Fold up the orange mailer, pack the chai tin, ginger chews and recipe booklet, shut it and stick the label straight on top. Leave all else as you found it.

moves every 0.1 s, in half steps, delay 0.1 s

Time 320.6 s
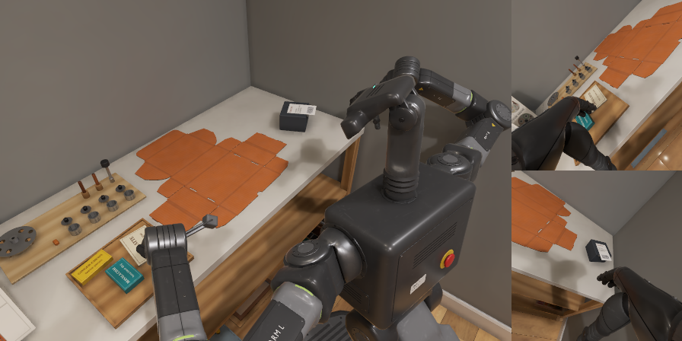C540 R582660504500600500442500581096t515488623i521606624m504606625r487607622l472604602e667647475 L440674373500600500559500419096t515512623i521394624m504394625r487393622l472396602e482625280

hold
R498500501
R495502498496498502500
R488504492493498505500
R479506487490496508500
R470508480486494512500
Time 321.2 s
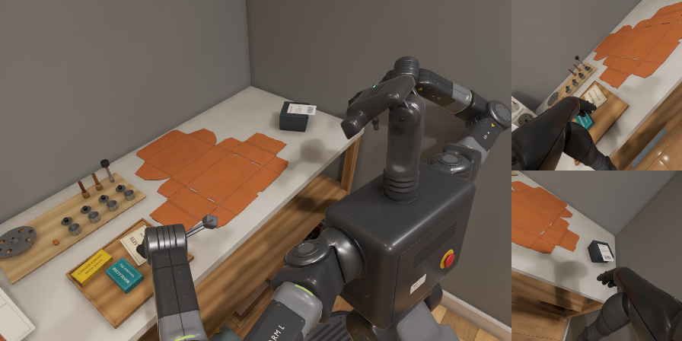C540 R580661502496600496440501580096t515488623i521606624m504606625r487607622l472604602e666647475 L440674373500600500559500419096t515512623i521394624m504394625r487393622l472396602e482625280

R463508474481492517500
R457508468474492521500
R450506462469494526500
R445504456464494528500
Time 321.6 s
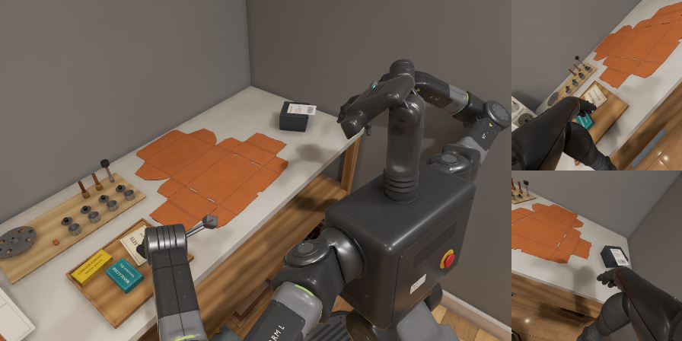C540 R570662495483596478435506576096t515488623i521606624m504606625r487607622l472604602e665648476 L440674373500600500559500419096t515512623i521394624m504394625r487393622l472396602e482625280

R442498448458494530500e497502503
R440490445453496532500e497502503
R439480445447500535500e493502505
R437472448438504539500
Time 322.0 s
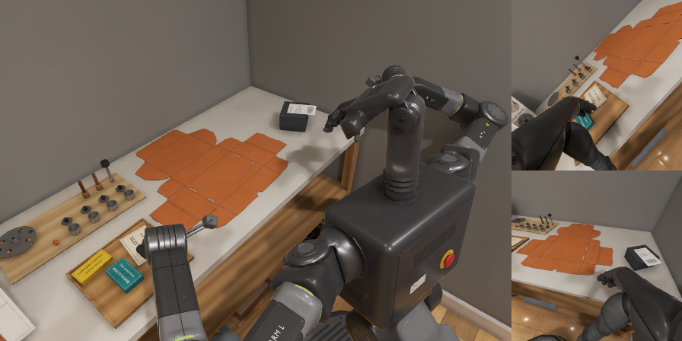C540 R557660482464577448431515571096t515488623i521606624m504606625r487607622l472604602e664649477 L440674373500600500559500419096t515512623i521394624m504394625r487393622l472396602e482625280

R440460453432506539500
R442450463425510538500
R445442482418516538500e492510506
R450438499413520536500e495508504
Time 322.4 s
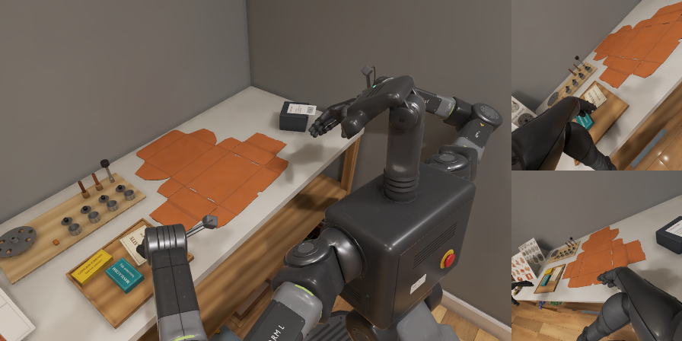C540 R544648474444529422429532563096t515488623i521606624m504606625r487607622l472604602e662652479 L440674373500600500559500419096t515512623i521394624m504394625r487393622l472396602e482625280

R455436521412524534500e492510506
R463440541416524532500e488514507
R471446560424526531500e490514506
R475458575427528528500e490514508 L501498502
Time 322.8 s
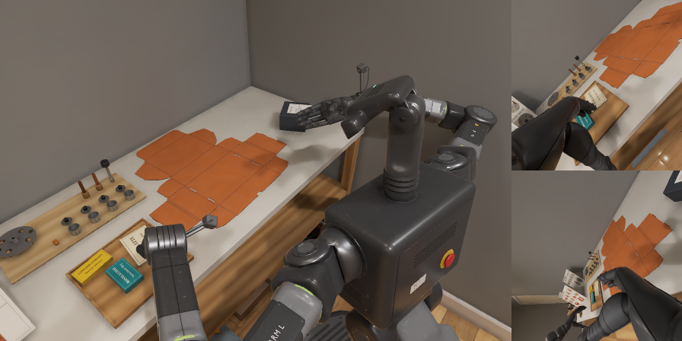C540 R535633482431468434429550550096t515488623i521606624m504606625r487607622l472604602e660654480 L440674373500600500559500419096t515512623i521394624m504394625r487393622l472396602e482625280

R479472591428532525500e486514508
R483492605426536520500e486518508
R492490612419538518500e484518509
R506468610411532526500
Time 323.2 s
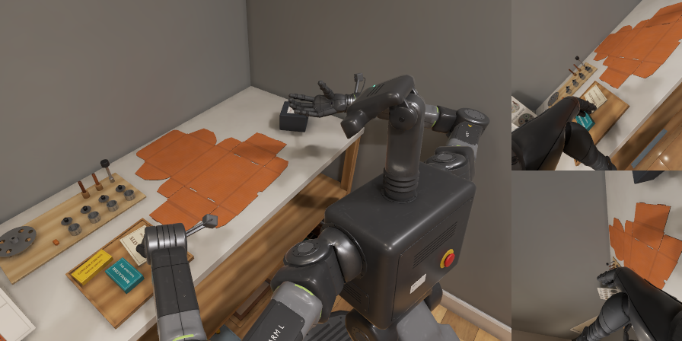C540 R531628504428433481431563537096t515488623i521606624m504606625r487607622l472604602e656658482 L440674373500600500559500419096t515512623i521394624m504394625r487393622l472396602e482625280

R521438604404526535500
R535436596402520540500e477532507
R545450588399516544500e478538505
R551476581396510543500e479544502
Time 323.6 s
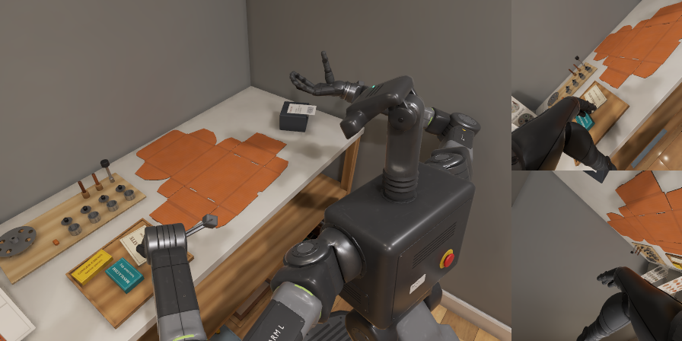C540 R537617525447423536420559508096t515488623i521606624m504606625r487607622l472604602e653662483 L440674373500600500559500419096t515512623i521394624m504394625r487393622l472396602e482625280

R545502579388506544500e472542505
R514538576380504541500e454534515
R475560565387504536500e435518527
R448568547393504529500e424502531
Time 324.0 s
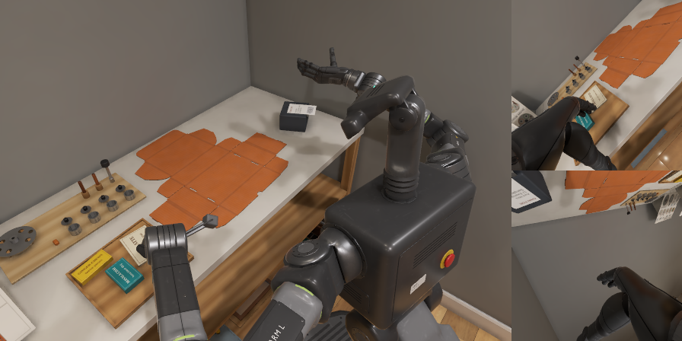C540 R543624545469471591405520474096t515488623i521606624m504606625r487607622l472604602e643670487 L440674373500600500559500419096t515512623i521394624m504394625r487393622l472396602e482625280

R437568526398506525500e424492531
R438556506405508522500e427482528
R436552492408510518500e424478525
R440542479415514515500e430472520
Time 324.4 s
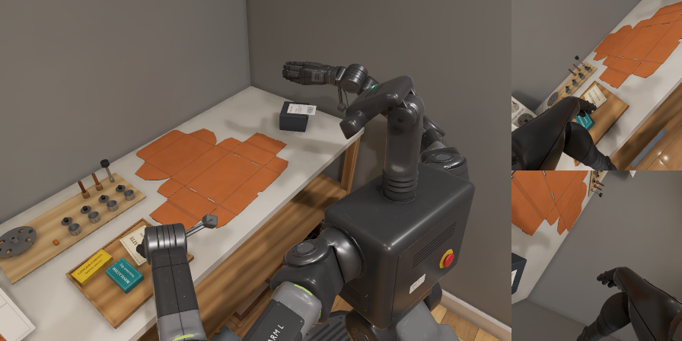C540 R529640547474534590403486478096t515488623i521606624m504606625r487607622l472604602e627667493 L440674374500600500559500419096t515512623i521394624m504394625r487393622l472396602e482625280

R444534469422516510500e433466517
R448526463427518506500e436464513
R455518460434522503500e439464510
R463514457441524503500e445464508
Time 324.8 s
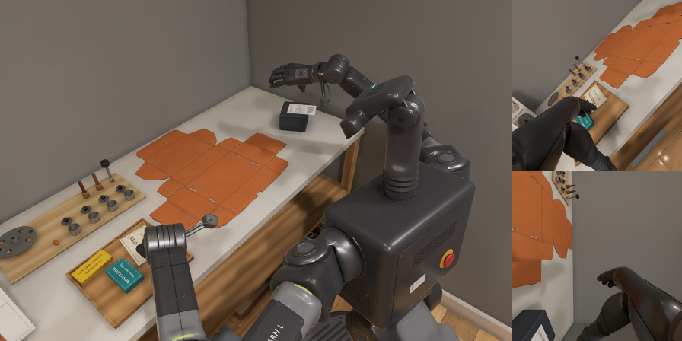C540 R518648539483575563403475503096t515488623i521606624m504606625r487607622l472604602e613660496 L440674374500600500559500419096t515512623i521394624m504394625r487393622l472396602e482625280

R475512461446528501500e452468505
R492514471450532499500
R512518482454536498500
R527522493455538497500e480502498
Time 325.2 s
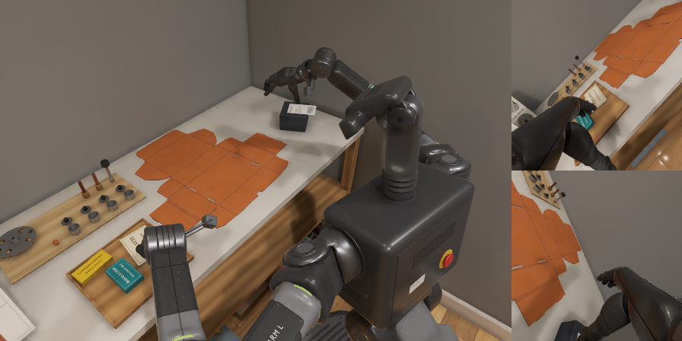C540 R516653532494594534407482533096t515488623i521606624m504606625r487607622l472604602e605655496 L440674373500600500559500419096t515512623i521394624m504394625r487393622l472396602e482625280

R534524499460538497500e484510498
R535526501466536497500e490512498
R533522502472532496500e492512497
R530516500475528497500e492510497
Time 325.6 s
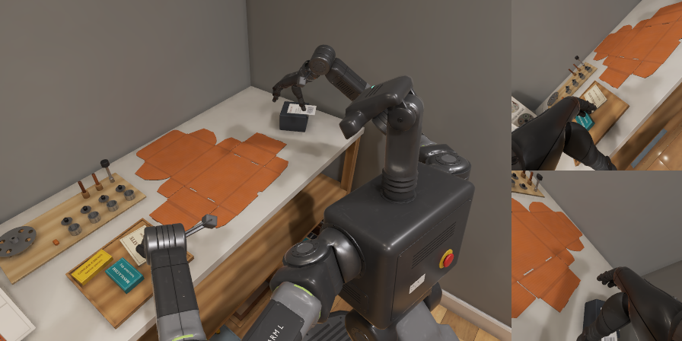C540 R523658531502599510419496559096t515488623i521606624m504606625r487607622l472604602e602657495 L440674374500600500559500419096t515512623i521394624m504394625r487393622l472396602e482625280

R525516498479524496500e493510499
R521512498483520496500e496506500
R514506498488514498500e497504499
R511502500493508499500
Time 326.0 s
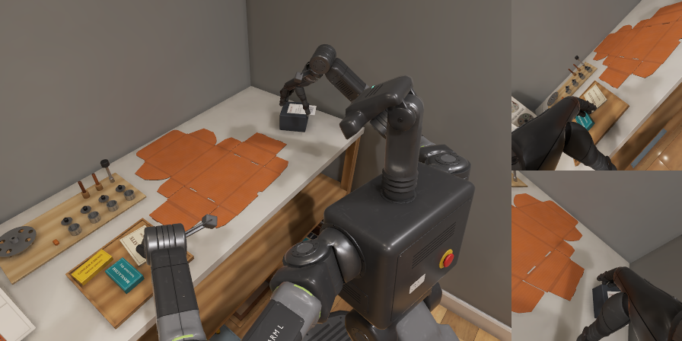C540 R527661530504600496429506570096t515488623i521606624m504606625r487607622l472604602e601659495 L440674374500600500559500419096t515512623i521394624m504394625r487393622l472396602e482625280

R506502500497504499500
hold
hold
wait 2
R504496498
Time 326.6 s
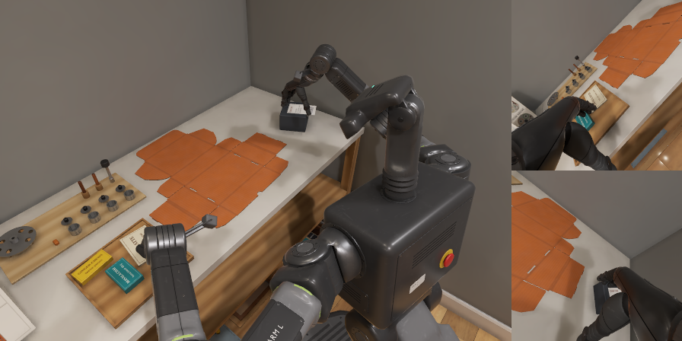C540 R528661530505600495430507571096t515488623i521606624m504606625r487607622l472604602e601659495 L440674374500600500559500419096t515512623i521394624m504394625r487393622l472396602e482625280

hold
R504496500
hold
hold
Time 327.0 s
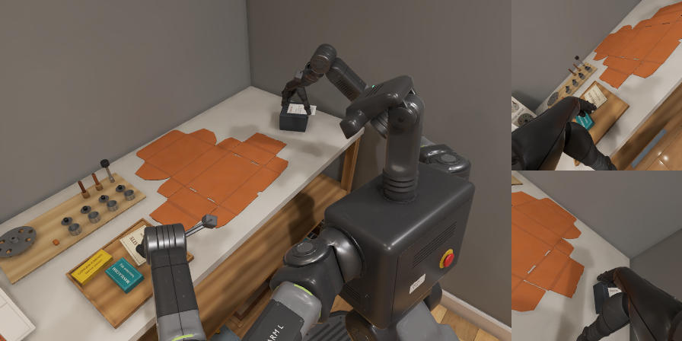C540 R528661530505600495430507571096t515488623i521606624m504606625r487607622l472604602e602659495 L440674374500600500559500419096t515512623i521394624m504394625r487393622l472396602e482625280

hold
B500497506
B499490520
B498482539
B497475553
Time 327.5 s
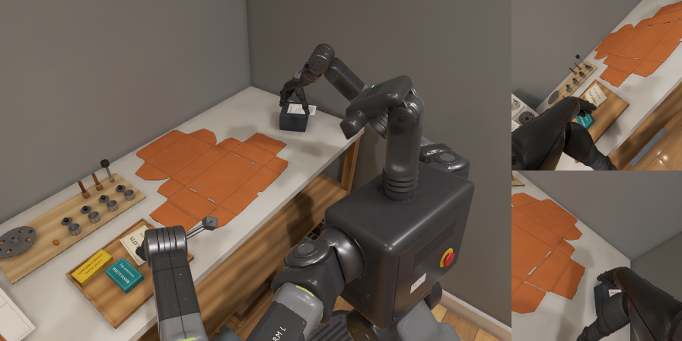C540 R523661529505600495427507568096t515488623i521606624m504606625r487607622l472604602e598659498 L442675370500600500562500421096t515512623i521394624m504394625r487393622l472396602e490625277

B497472559
B498473556
B498479545
B499487527
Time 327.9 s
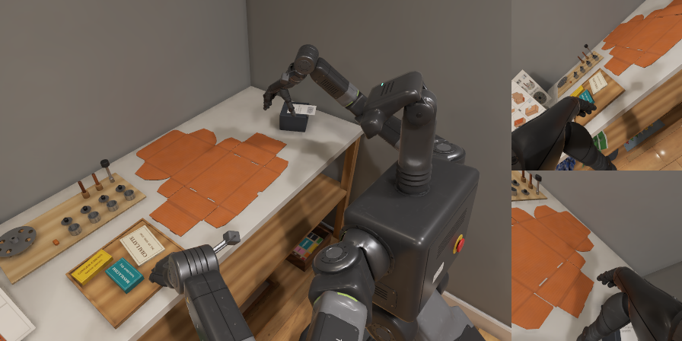C540 R509661525506600496417507556096t515488623i521606624m504606625r487607622l472604602e586659506 L454674354500600500574500432096t515512623i521394624m504394625r487393622l472396602e515625271

hold
hold
hold
hold
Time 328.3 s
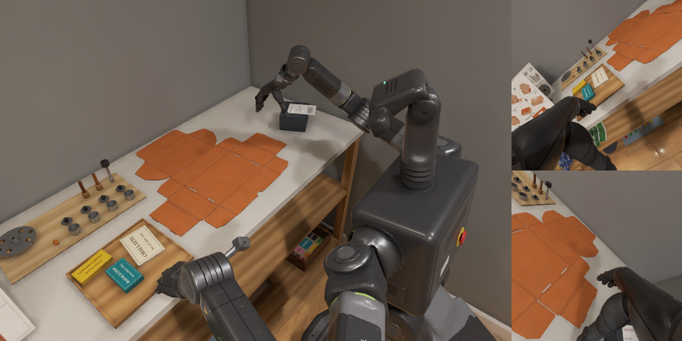C540 R505661524506600496416507553096t515488623i521606624m504606625r487607622l472604602e585659507 L456674352500600500576500435096t515512623i521394624m504394625r487393622l472396602e518625271

hold
hold
hold
hold
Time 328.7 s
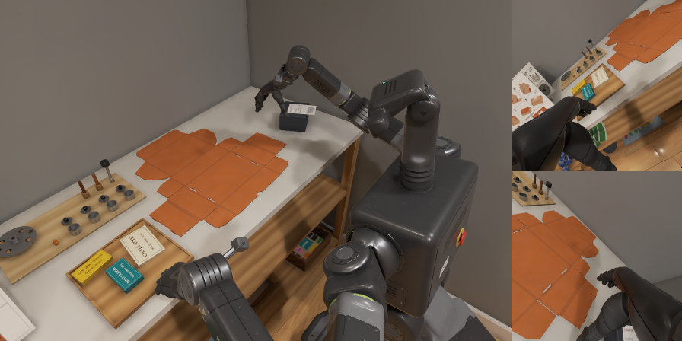C540 R506661524506600496416507553096t515488623i521606624m504606625r487607622l472604602e585659507 L456674352500600500576500435096t515512623i521394624m504394625r487393622l472396602e518625271

hold
L501498502
L497498503
L490496508e483512501
L484496513501502502500e473520503
L475496519e461528505
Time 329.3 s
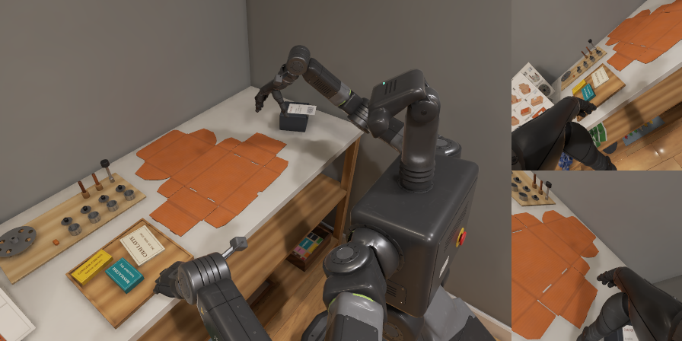C540 R506661524506600496416507553096t515488623i521606624m504606625r487607622l472604602e585659507 L454674353500600500576500435096t515512623i521394624m504394625r487393622l472396602e514627271

L471498523501502502500e453528511
L465496530501504502500e444532517
L461496538e436538522
L457496544501502502500e430544529
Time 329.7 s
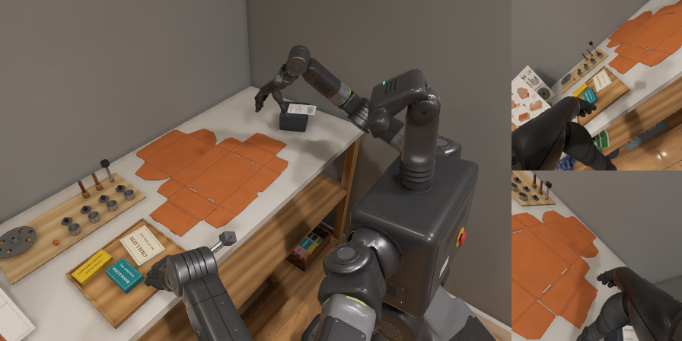C540 R506661524506600496416507553096t515488623i521606624m504606625r487607622l472604602e585659507 L447674358499600501574501433096t515512623i521394624m504394625r487393622l472396602e503634274

L454494551503502503500e425544539
L455492558e422548547
L456492566
L459492573501502502500
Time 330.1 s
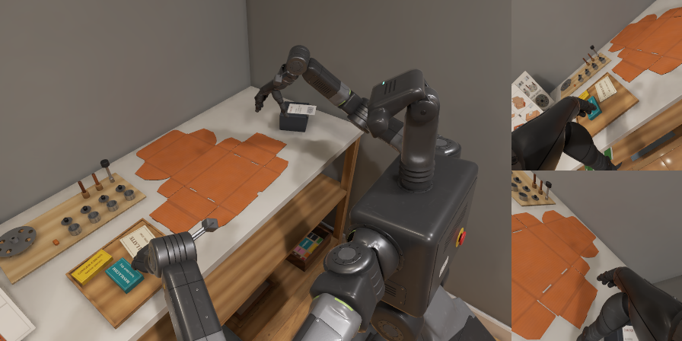C540 R505661524506600496416507553096t515488623i521606624m504606625r487607622l472604602e585659507 L437673369498600502573503432096t515512623i521394624m504394625r487393622l472396602e486644284

L462490581
L466488585502500499500
L473488591
L481486595499500498500
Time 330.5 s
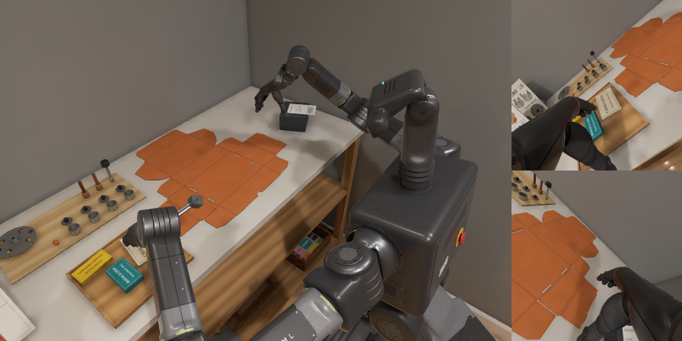C540 R505661524506600496416507553096t515488623i521606624m504606625r487607622l472604602e585659507 L429672384499600503573503431096t515512623i521394624m504394625r487393622l472396602e474650297

L488484598
L495484599497500499500e454520610
L503484596497498499500e463518610
L510482593497498497500e473514608
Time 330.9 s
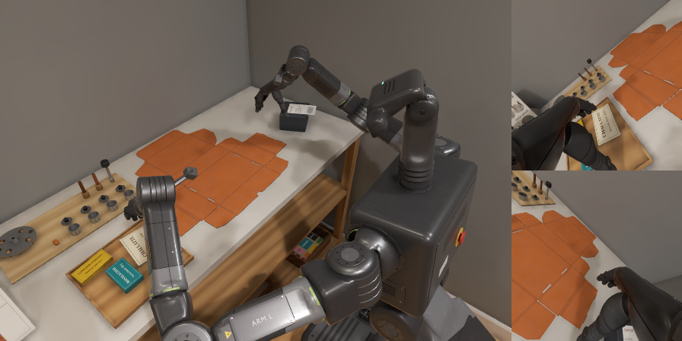C540 R506661524506600496416507553096t515488623i521606624m504606625r487607622l472604602e585659507 L426669407501600502573500431096t515512623i521394624m504394625r487393622l472396602e461656325

L516482586497500497500e482506603
L522482580497500497500e488504596
L526484574e494502589
L525484565496498500500e498498579
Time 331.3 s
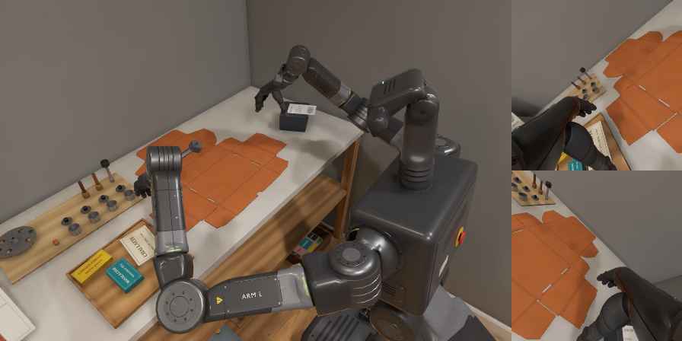C540 R506661524506600496416507553096t515488623i521606624m504606625r487607622l472604602e585659507 L429666425504600499573497432096t515512623i521394624m504394625r487393622l472396602e458657345

L525486557496500500500e501494571
L525490546496500500500e505496559
L522490537497500499500e506498547
L517492525e504498537
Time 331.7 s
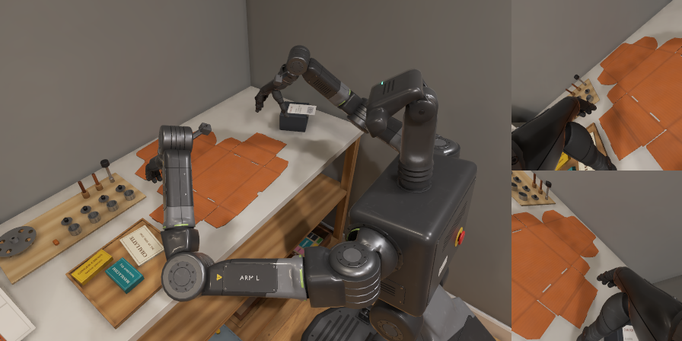C540 R506661524506600496416507553096t515488623i521606624m504606625r487607622l472604602e585658507 L434664436505600496574494432096t515512623i521394624m504394625r487393622l472396602e459656357

L511496515
L505496507500500500500
L503496501
hold
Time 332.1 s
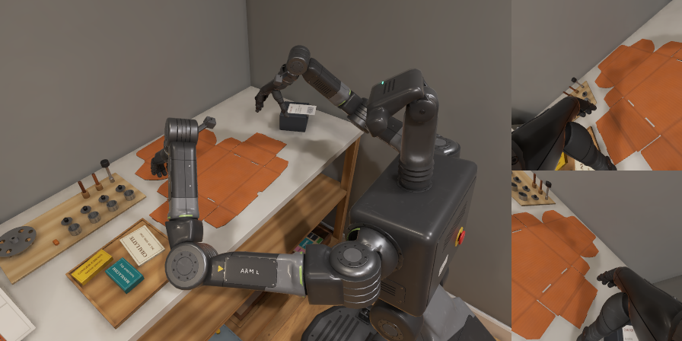C540 R506661524506600496416507553096t515488623i521606624m504606625r487607622l472604602e585659507 L435663440505600495574493433096t515512623i521394624m504394625r487393622l472396602e459656360

hold
hold
hold
L503496497
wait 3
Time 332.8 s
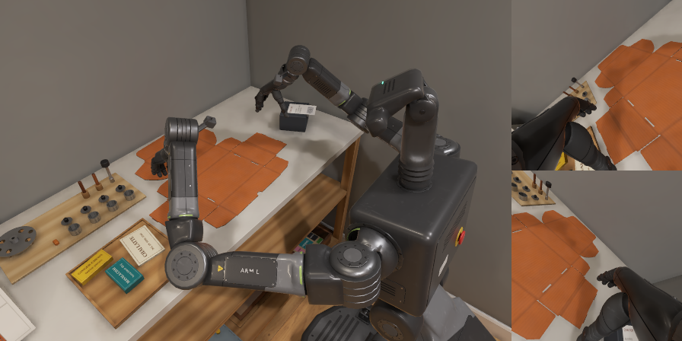C540 R506661524506600496416507553096t515488623i521606624m504606625r487607622l472604602e585659507 L436663439505600496574493433096t515512623i521394624m504394625r487393622l472396602e459656360

R480528515 L485526511
R461560531 L469556524
R450582540 L459574532
R450578540 L459570532500500500500
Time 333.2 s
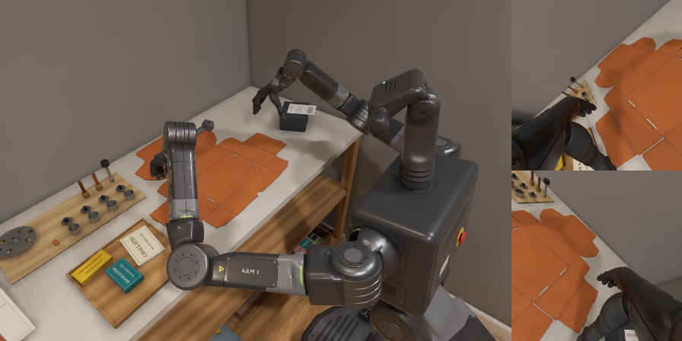C540 R502667527506600496416507553096t515488623i521606624m504606625r487607622l472604602e584661506 L433669442505600495573493433096t515512623i521394624m504394625r487393622l472396602e460658361

R451574538 L463568530
R456570535501502502500 L465564525
R472544520 L478540515
hold
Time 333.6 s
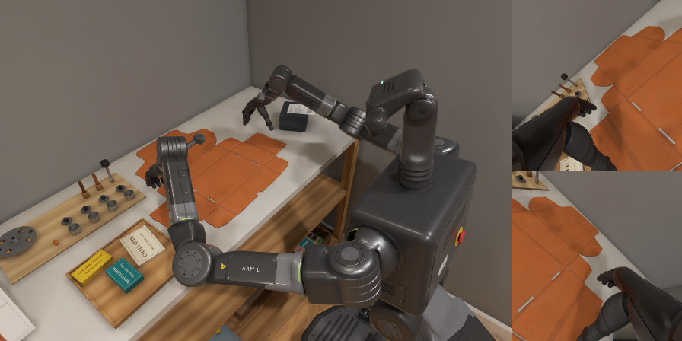C540 R490685536506600495416508553096t515488623i521606624m504606625r487607622l472604602e576665502 L423685449506600495573492432096t515512623i521394624m504394625r487393622l472396602e462664365

R502498499503500501500 L502496499501500502500
hold
R501504502 L502504499
R490530513 L490528506
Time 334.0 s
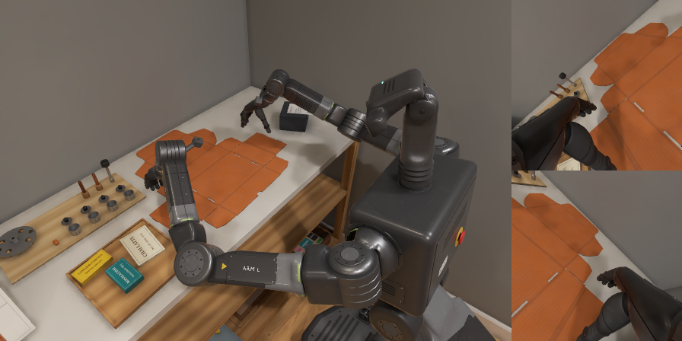C540 R490685537506600496416507554096t515488623i521606624m504606625r487607622l472604602e577665502 L423685449505600495573493433096t515512623i521394624m504394625r487393622l472396602e462664365

R482556520 L480552508
R488564513 L483560507500498500500
R497554503 L494550502
R504536494 L506536498
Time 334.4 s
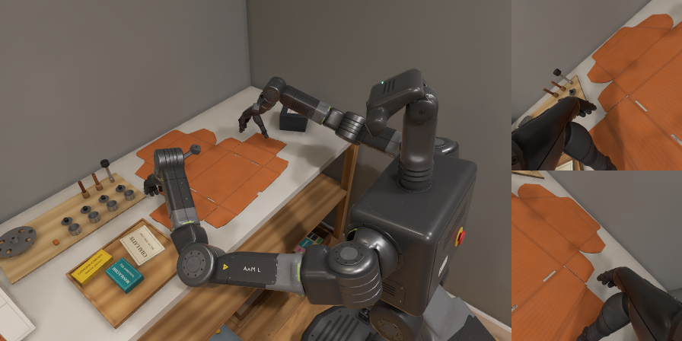C540 R487697540506600496416508553096t515488623i521606624m504606625r487607622l472604602e575669500 L419696451505600495574492433096t515512623i521394624m504394625r487393622l472396602e463669366

R509522490 L510524494
R513510484 L514514492
R519502479 L520506490
R528498473 L526502485e497506477
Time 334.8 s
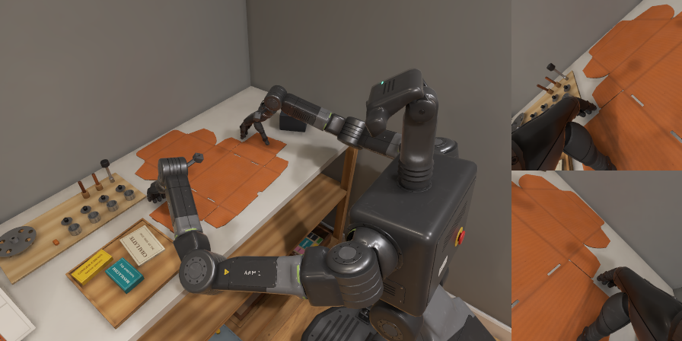C540 R489701537506600496416507554096t515488623i521606624m504606625r487607622l472604602e579673501 L421701450505600495574493433096t515512623i521394624m504394625r487393622l472396602e463672364

R535498470e539516512 L529498477500502500500
R548498459500502500500 L538496467
R557498450 L547498461500502500500
R562498446 L553500455500502500500
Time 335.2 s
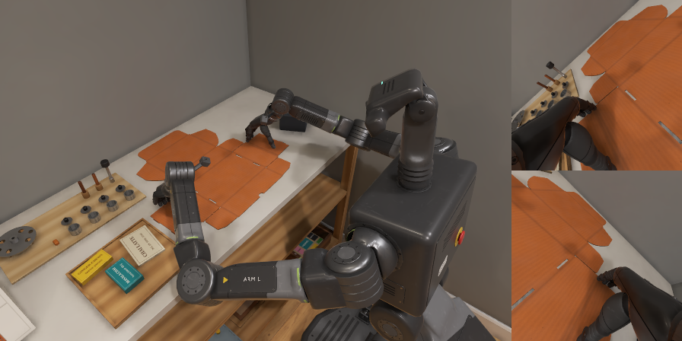C540 R497701530505600497416506554096t515488623i521606624m504608625r487607622l472604602e589678503 L428701444505600495573493432096t515512623i521394624m504393625r487393622l472396602e463674355

R563498444497502499500 L556498451499504498500
R563498444 L557498449m500502500
R564498445499504498500 L557498450499502498500
R564498445 L557498450500502500500
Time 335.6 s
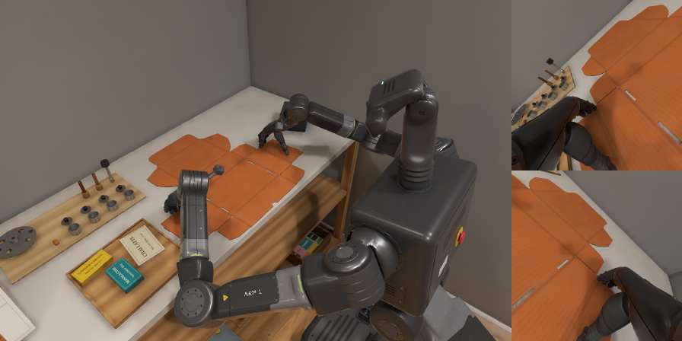C540 R510701519505600497417506556096t515488623i521606624m504607625r487607622l472604602e602682504 L440701434504600495572494431096t515512623i521394624m504393625r487393622l472396602e463677344

R564498445 L557498450500504500500m500502501
R560498447498502501500 L555498449499504498500m500501501e505496450
R556500451 L551498455e503492455
R546498459499502498500 L543498463499502498500
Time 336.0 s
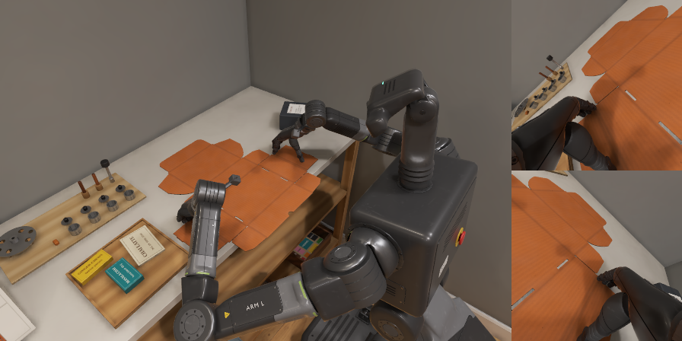C540 R523701508505600497418506557096t515488623i521606624m504607625r487607622l472604602e613684504 L451701424504600496571494429096t515512623i521394624m504393626r487393622l472396602e464677333

R535498470499502498500 L533500471
R529498475 L527500476m500501500
R527500476 L526498479499502498500
R517498484e513494501 L517498484
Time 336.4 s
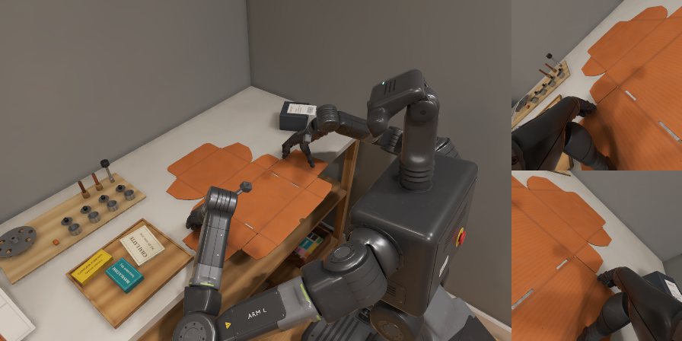C540 R530701502505600497419506558096t515488623i521606624m504607625r487607622l472604602e618685504 L458701418504600495570494429096t515512623i521394624m504392625r487393622l472396602e465676328

R507496495 L507496495
R497486503m500498500 L497486503
R492474506m500499500 L492474506
R493460509 L489460505
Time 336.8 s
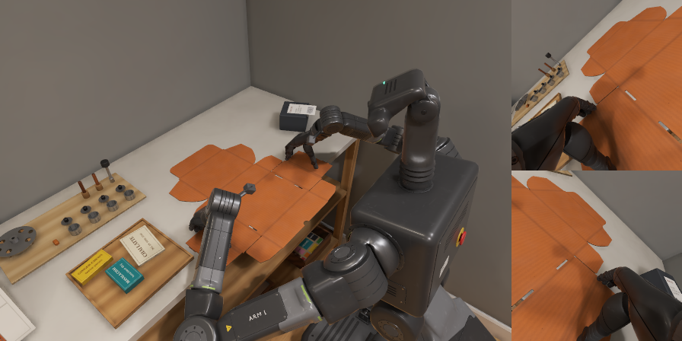C540 R531700501505600497419506558096t515488623i521606624m504606625r487607622l472604602e618683505 L459700418505600495569493428096t515512623i521394624m504394625r487393622l472396602e465675329

R498456510 L490458502
R500468506 L494468500
hold
hold
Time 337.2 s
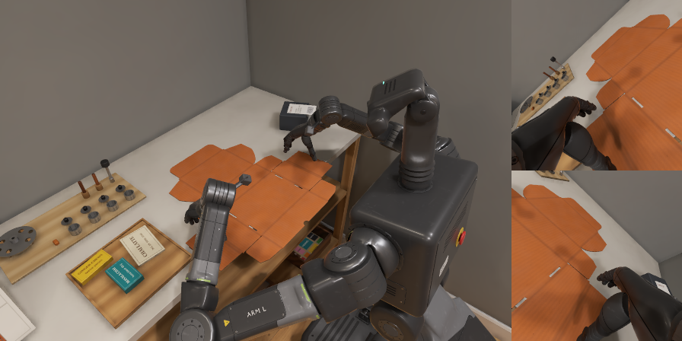C540 R530693502505600496419507558096t515488623i521606624m504606625r487607622l472604602e615681506 L457693418505600495569493428096t515512623i521394624m504394626r487393622l472396602e464673330

hold
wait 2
R499498498
L502498499
hold
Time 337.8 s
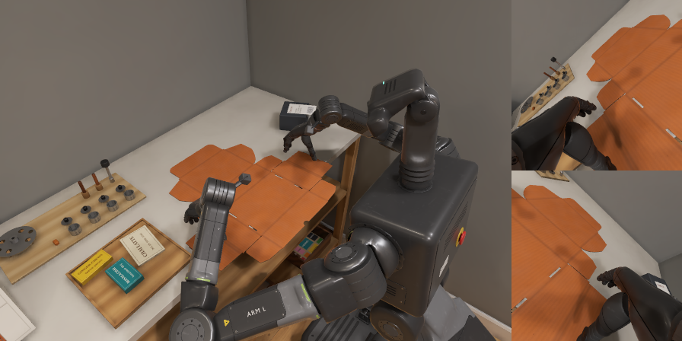C540 R530693502506600497419507558096t515488623i521606624m504606625r487607622l472604602e615681506 L457693418505600495569493428096t515512623i521394624m504394626r487393622l472396602e464673330

hold
Lt505497501i500498499m500499500
Lt534476502i501491496m500491499r500497499
Lt556446489i503475486m500478494r499488496l498496497
Lt551421469i505465476m501468488r497476488l494493495
Lt514414454i505472477m501470485r496473484l491487489
